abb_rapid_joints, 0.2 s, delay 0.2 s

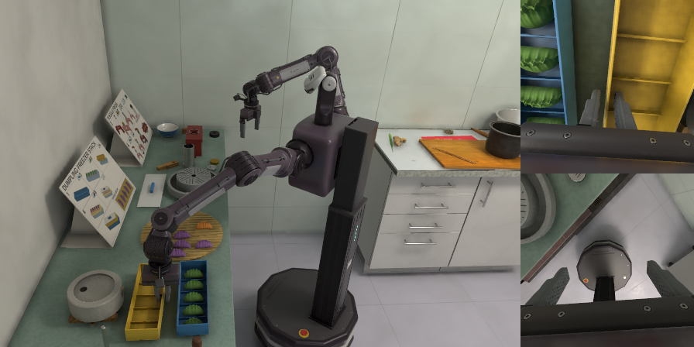R joints 162 7 -143 108 -31 58 -173, 439 -63 244, 0 0 -100, 0 -100 0, 110. L joints -4 111 -55 57 -44 48 16, 190 794 34, 0 0 -100, 79 62 0, 19. Torso joints 645. Base. Camera -536 1470 1055, 44 -75 -50, -84 -54 6
T_ROB_R: MoveAbsJ [162.1,6.9,-142.7,107.7,-31.3,57.8,-172.6], vmax, fine, tool0;
T_ROB_R: g_MoveTo 110.0;
T_ROB_L: MoveAbsJ [-4.2,111.0,-55.4,56.7,-44.1,47.9,15.6], vmax, fine, tool0;
T_ROB_L: g_MoveTo 18.9;
Set_torso [645.5];
Set_base [0.0,0.0,0.0];

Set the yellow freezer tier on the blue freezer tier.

T_ROB_L: MoveAbsJ [-3.5,111.3,-55.8,57.4,-44.2,47.1,15.8], vmax, fine, tool0;
T_ROB_L: g_MoveTo 12.9;
